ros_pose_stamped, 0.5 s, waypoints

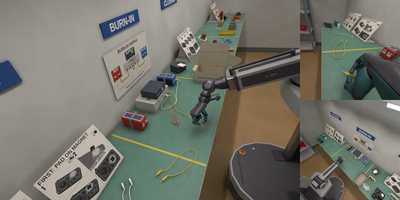R 553 149 62, -23 33 -91, 81 58 0, 0, tips 18 37 104, 19 56 103, 7 32 70, -8 28 65, -17 31 57. Base. Camera 565 873 785, 29 -76 -58, -96 -25 -15
pose: {position: {x: 0.5526, y: 0.1486, z: 0.0616}, orientation: {x: -0.448, y: -0.870, z: -0.097, w: 0.184}}
gripper: {position: 0.0000}
thumb: {thumb_x: 0.0180, thumb_y: 0.0373, thumb_z: 0.1043}
index: {index_x: 0.0192, index_y: 0.0558, index_z: 0.1034}
middle: {middle_x: 0.0071, middle_y: 0.0324, middle_z: 0.0703}
ring: {ring_x: -0.0079, ring_y: 0.0283, ring_z: 0.0646}
little: {little_x: -0.0171, little_y: 0.0309, little_z: 0.0567}
base: {forward: 0.0000, left: 0.0000, turn_left: 0.000}

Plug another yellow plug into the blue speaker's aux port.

pose: {position: {x: 0.5531, y: 0.1490, z: 0.0731}, orientation: {x: -0.447, y: -0.869, z: -0.098, w: 0.185}}
thumb: {thumb_x: 0.0189, thumb_y: 0.0443, thumb_z: 0.1003}
index: {index_x: 0.0207, index_y: 0.0506, index_z: 0.1002}
middle: {middle_x: 0.0069, middle_y: 0.0329, middle_z: 0.0694}
ring: {ring_x: -0.0080, ring_y: 0.0284, ring_z: 0.0632}
little: {little_x: -0.0166, little_y: 0.0310, little_z: 0.0573}
base: {forward: -0.0002, left: -0.0002, turn_left: 0.000}
